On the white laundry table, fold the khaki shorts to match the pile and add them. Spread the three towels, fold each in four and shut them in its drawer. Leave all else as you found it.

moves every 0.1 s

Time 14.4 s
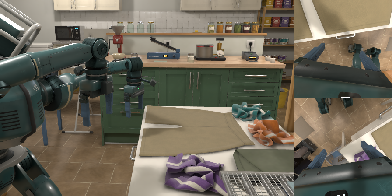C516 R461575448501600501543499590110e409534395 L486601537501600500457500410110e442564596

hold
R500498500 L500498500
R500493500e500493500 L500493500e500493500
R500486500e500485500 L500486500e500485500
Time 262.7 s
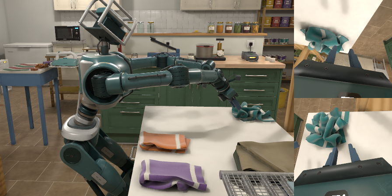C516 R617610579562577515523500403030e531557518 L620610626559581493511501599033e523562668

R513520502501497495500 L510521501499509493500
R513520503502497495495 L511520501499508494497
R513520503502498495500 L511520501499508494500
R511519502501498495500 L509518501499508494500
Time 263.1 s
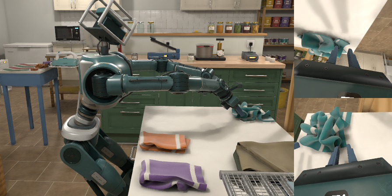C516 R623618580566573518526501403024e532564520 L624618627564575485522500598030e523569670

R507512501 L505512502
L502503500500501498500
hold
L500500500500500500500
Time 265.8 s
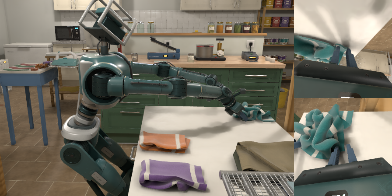C516 R629626581568571520527500404024e531571528 L631626626566573482526500597020e525576662

R496497498 L500504500501500501494
R498497498
R499499499 L500503500500500500496
R500500498
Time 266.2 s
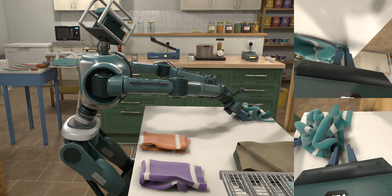C516 R627624580568571519527500404024e532570525 L631626626566573482526500597010e525576662

R501500497 L499504501500500501497
R501500496
R502500495
R503500495
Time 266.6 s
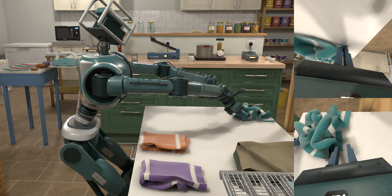C516 R628624578568571519527500404024e532570524 L631626626566573482526501597005e525576662

R503501495
hold
hold
hold
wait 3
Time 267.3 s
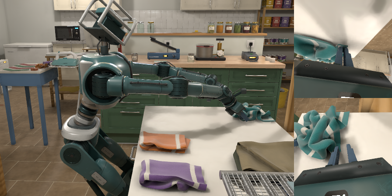C516 R628624577568571519527500404024e532570523 L631626626566573482526501597005e525576662

hold
R501503501
R503505501
R504505501
R503504500
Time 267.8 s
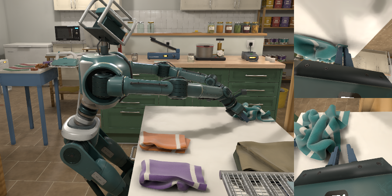C516 R629626577568571519527500404024e531571525 L631626626566573482526501597005e525576662

R502504496
R502503493
R503503490 L500504500501500501495
R502503489
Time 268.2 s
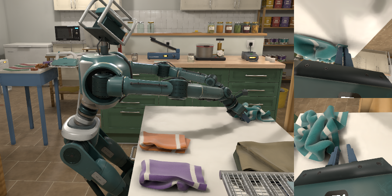C516 R630626575568571520527500404024e532572524 L631626626566573482526500597001e525576662

R502503489
R502503490
R502503490
R502503490500500500504
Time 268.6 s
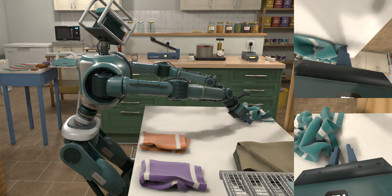C516 R631626571568570520527500404024e532572521 L631626626566573482526500597000e525576662

R501501493
R500498497499500501505
R500496499
R501495501
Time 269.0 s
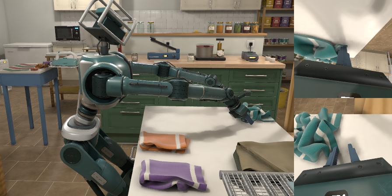C516 R631625569568571519528500404032e532571520 L631626626566573482526500597000e525576662

R501496500
hold
hold
hold
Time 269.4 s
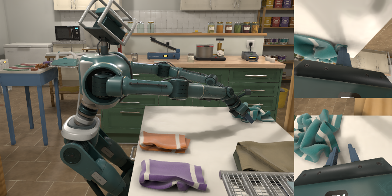C516 R631624569568571519528500404032e532570520 L631626626566573482526500597000e525576662

L497500502e498495505
L494496504e497492510
L493493505
L493490505
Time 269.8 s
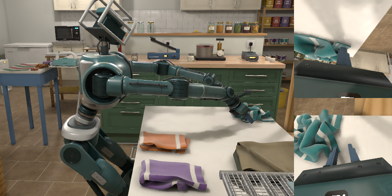C516 R631624569568571519528500404032e532570520 L629624627566573482526500597000e524573665

L493490504
L494492504
L496495502
hold
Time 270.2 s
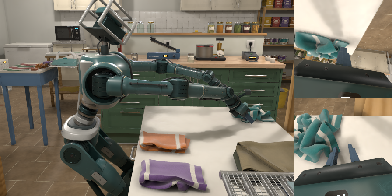C516 R631624569568571519528500404032e532570520 L626621629566573482526500597000e522571669

hold
hold
R501501503 L505504496
R503501506 L509509493
R504502507 L509510493
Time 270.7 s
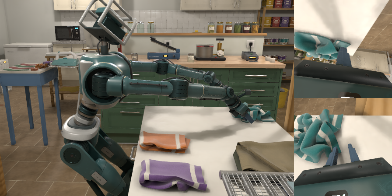C516 R631624570568571519528500404032e532571522 L628622627566573482526500597000e524572666

R503502506 L507508495
R502503503 L505507497
R502504502 L505506498
R503505501 L504505499
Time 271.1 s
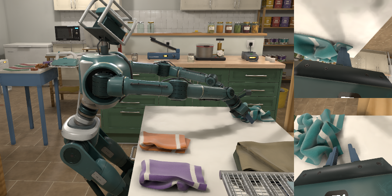C516 R633625572568571519528500404032e531573525 L631625626566573482526500597000e525575661

R502506501 L502504499
L501504500
R501504500500500500500
hold
hold
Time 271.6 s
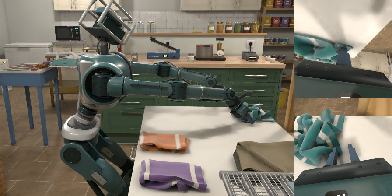C516 R633626573568570520528500404032e531573527 L632626625566573482526500597000e526575660

R500505495 L500504501
R499505490
R499504486 L499504502
R499504486 L497504502
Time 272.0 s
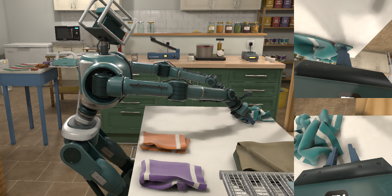C516 R633626570568570520528501404033e531573523 L631626625566573482526500597000e525575661

R498505487 L497504502
R498505487 L496504502
R498505487499501501500 L496504502
R497505488499502501500 L496504501500498501500
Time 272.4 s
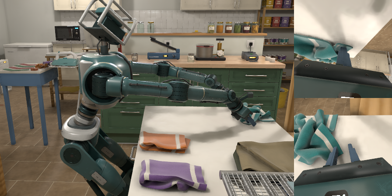C516 R632626565569570520528501404033e531572517 L630626626566573482526500597000e525575663

R495505488499503501500 L495504501500497501500
R494505488499503501500 L494504501501498501500
R493505488499503501500 L493504501501498501500
R491505489498503501500 L493504501500498501500
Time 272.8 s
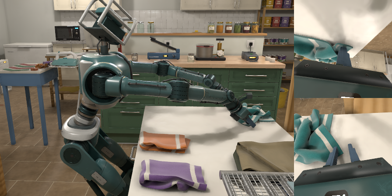C516 R630626561569570517523501403033e531570512 L628626626567573485522500597000e524574665

R489505489498503501500 L493504501500498501500
R489505489499503501500 L492504501500497501500
R488505490499503501500e497491487 L491504501500497501500
R487505491499503501500 L491505501501498501500
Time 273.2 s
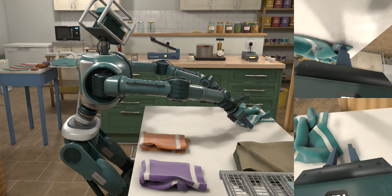C516 R626626557570570514520501402033e530567506 L625626626568572487519500598000e523573669

R486505491 L490505501501498501500
R486505492499502502500 L490505500500498501500
R491505494
R496505498499501501500 L497505501500499502500
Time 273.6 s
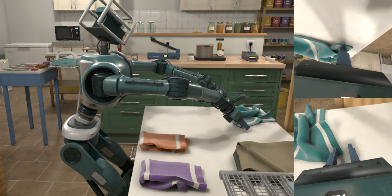C516 R621626554570570512517500401033e529565501 L622626626568572488516500599000e521573671

hold
hold
hold
R494505494499501501500 L495505501501499501500
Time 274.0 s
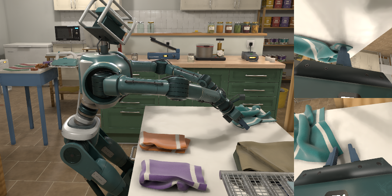C516 R620626554571570512516500401032e529565501 L622626626568572489516500599000e522572671

R490505490499502501500 L492505501501498501500e497496505
R488505488499503501500 L490505502500497501500
R488505488499503501500 L490505502500497501500
R488505488499503501500 L490505502501497502500
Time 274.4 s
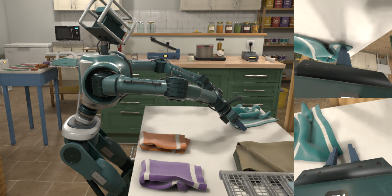C516 R615626550571570509512500401033e527564495 L618626627569572492512500599000e520571674

R488505487500503502500 L490505501
R489505488500503502500 L490505502500498501500
R489505488499504501500 L490505502500497501500
R488505488 L490505502500497502500
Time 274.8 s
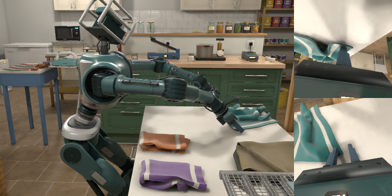C516 R611626546571570506507501400033e525563490 L614626627569572494509500600000e519571676

R488505488499503501500 L490505502500497502500
R488505487499504501500 L490505502500497501500
R488505488499503501500 L490505502501497501500
R488505488499503502500e494496490 L490505501501497501500
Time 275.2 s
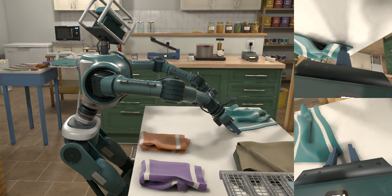C516 R607626541572570503503501400033e522563485 L611626627569572497505500600000e518571678

R488505488499503502500e495495492 L490505501500497501500
R488505488499503501500 L490505502500498502500
R489505489499503501500 L491505502500498502500
R492505492 L494505501
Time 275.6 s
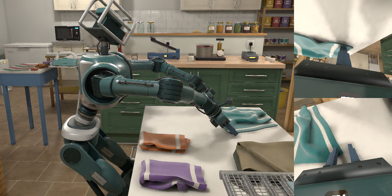C516 R602626537572570500499501400033e520562481 L607626628569572499501500600000e517571680

hold
hold
hold
R499501498499501501503 L499501501501499501510e500495500
R499497498 L499497501501499501516
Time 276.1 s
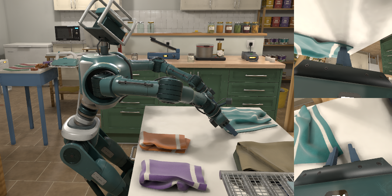C516 R601626536571570499499501400033e519561481 L606626628569572499501500600000e517570680

R500495499 L499495500500500501500
R500493500500499501507 L500494500500501501515
R499495502499496505500 L500494499500504504500
R498497505499493508508 L500496498500507507512
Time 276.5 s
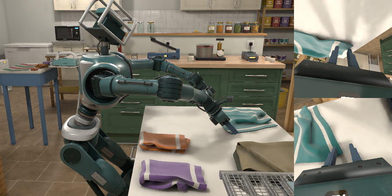C516 R601623536569573500501500400039e519559481 L606623628566575498503500600027e517568680

R498498510499491510500 L501497497501508508500
R499499514499491510503 L501498496501508508511
R499500517499491510500 L502499495501508508500
R498500517500492509500 L503500496501508508500
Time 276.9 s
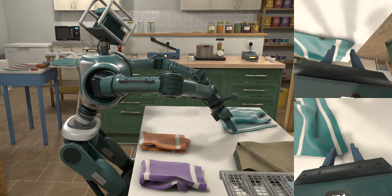C516 R600623542556582508514499401046e521557484 L607622626556582492515500599047e518566678

R499499511500495505500 L502500497
R499500503500498502500 L500500499
R500501500 L499500500500500500500
L500500500
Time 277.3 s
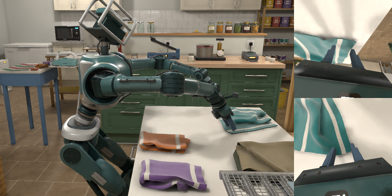C516 R600623545552585510519500402046e522557486 L607622625552585490520500598047e519566676

L500501500
R500503503 L500503497
R501505505 L499506495
R502506504 L499507495
